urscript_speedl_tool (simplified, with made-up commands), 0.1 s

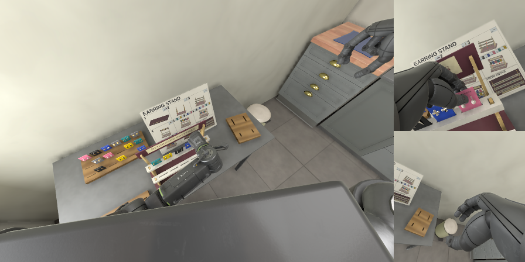R 351 205 293, -1 100 0, -15 0 99, 36, tips 13 15 104, 20 63 105, 5 63 105, -9 34 56, -18 32 50. L 10 613 325, 5 90 43, 60 31 -74, 1, tips 12 -33 105, 20 -46 106, 6 -47 106, -8 -35 48, -18 -34 44. Base. Camera 1575, 0 86 51, 100 0 0

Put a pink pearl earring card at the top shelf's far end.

right: speedl(in_tool([0.000, 0.000, 0.000, 0.00, 0.00, 0.00]), a=5)
right: rq_move(141)
right: set_thumb([0.000, 0.000, 0.000])
right: set_index([0.000, 0.000, 0.000])
right: set_middle([0.000, 0.000, 0.000])
right: set_ring([0.000, 0.000, 0.000])
right: set_little([0.000, 0.000, 0.000])
left: speedl(in_tool([-0.001, 0.003, 0.005, 0.31, -0.01, 0.03]), a=5)
left: rq_move(231)
left: set_thumb([0.000, 0.032, 0.000])
left: set_index([0.001, -0.030, 0.001])
left: set_middle([-0.001, -0.029, 0.000])
left: set_ring([0.000, 0.000, 0.000])
left: set_little([0.000, 0.000, 0.000])
set_base([0.000, 0.000, 0.00])
